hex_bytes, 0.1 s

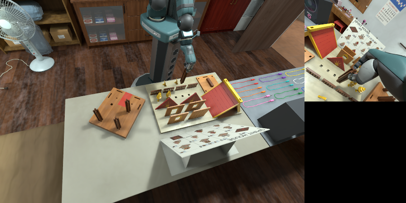R 246 550 592, 6 100 1, 25 0 -97, 7, tips 15 30 124, 16 59 126, 7 45 64. Base. Camera 1588, 7 84 54, 100 -8 0

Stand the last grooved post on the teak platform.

800800800800800800FFF80080080080080080080080080083C7FF7A2
